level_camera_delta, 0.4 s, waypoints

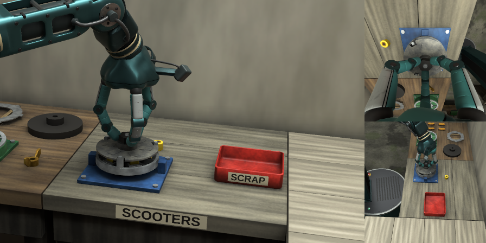R -74 415 982, 0 100 -1, -64 0 -77, 24, tips 0 -20 152, 18 10 152, -18 10 152. Base. Camera 489, 2 37 93, 100 -5 0

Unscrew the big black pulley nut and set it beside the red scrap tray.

R500499500501466500485t500517492i480488488m520488488 B500500500
